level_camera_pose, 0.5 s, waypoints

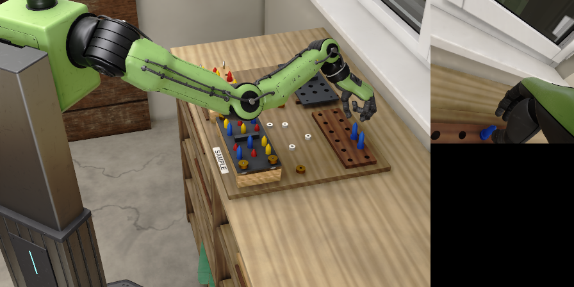R 362 949 1372, 0 100 0, 97 0 -26, 22, tips 15 28 125, 24 65 126, 7 66 126, -10 40 66. Base. Camera 1060, -2 60 80, 100 4 0
R590737593500600500597500474022t500500500i500500500m500500500r500500500 B500500500

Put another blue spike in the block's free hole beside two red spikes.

R591748592500600500598500478023
